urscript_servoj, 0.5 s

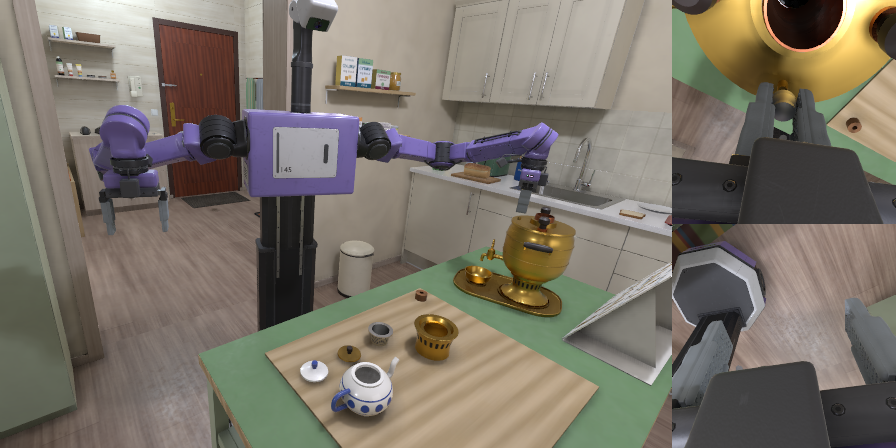R joints 141 114 56 132 -35 -148 83, 320 -430 284, 0 0 -100, 0 -100 0, 94. L joints 147 103 52 88 -49 -138 80, 370 631 294, 0 0 -100, 65 -76 0, 19. Torso joints 836. Base. Camera 1149 -284 578, -88 34 -34, 34 94 6
servoj([2.4675, 1.9972, 0.9690, 2.2958, -0.6102, -2.5892, 1.4435]) # right
rq_move(0) # right
servoj([2.5706, 1.7928, 0.9031, 1.5389, -0.8629, -2.4026, 1.4015]) # left
rq_move(204) # left
set_torso([0.836])
set_base([0.000, 0.000, 0.0000])

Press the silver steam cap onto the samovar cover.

servoj([2.5702, 1.7971, 0.8924, 1.5384, -0.8788, -2.3849, 1.3885]) # left
rq_move(255) # left
set_base([0.000, 0.000, -0.0001])
